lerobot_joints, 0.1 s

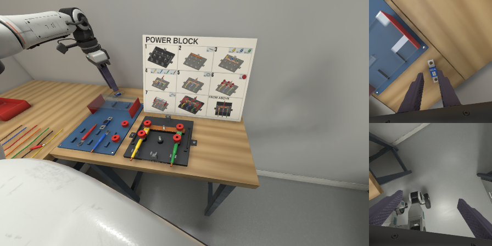R joints 143 68 -106 113 -59 112 -110, 331 -328 186, 0 0 -100, -36 -93 0, 128. L joints -55 118 48 53 -68 87 -33, 495 590 54, 8 -4 -100, 32 95 -1, 32. Torso joints 274. Base. Camera 143 35 365, 63 30 -71, 43 -90 0
{"right_j1.pos": 142.6, "right_j2.pos": 68.0, "right_j3.pos": -106.4, "right_j4.pos": 112.9, "right_j5.pos": -58.6, "right_j6.pos": 112.1, "right_j7.pos": -110.3, "right_grip.pos": 100, "left_j1.pos": -55.1, "left_j2.pos": 117.9, "left_j3.pos": 48.5, "left_j4.pos": 53.5, "left_j5.pos": -68.5, "left_j6.pos": 87.3, "left_j7.pos": -32.6, "left_grip.pos": 25, "t1.pos": 274.0, "forward.pos": 0.0, "left.pos": 0.0, "turn_left.pos": 0.0}

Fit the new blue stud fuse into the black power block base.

{"right_j1.pos": 142.7, "right_j2.pos": 68.0, "right_j3.pos": -106.4, "right_j4.pos": 112.9, "right_j5.pos": -58.6, "right_j6.pos": 112.1, "right_j7.pos": -110.3, "right_grip.pos": 100, "left_j1.pos": -55.2, "left_j2.pos": 119.8, "left_j3.pos": 43.9, "left_j4.pos": 51.6, "left_j5.pos": -65.1, "left_j6.pos": 84.0, "left_j7.pos": -27.8, "left_grip.pos": 25, "t1.pos": 273.7, "forward.pos": -0.2, "left.pos": 0.0, "turn_left.pos": 0.0}
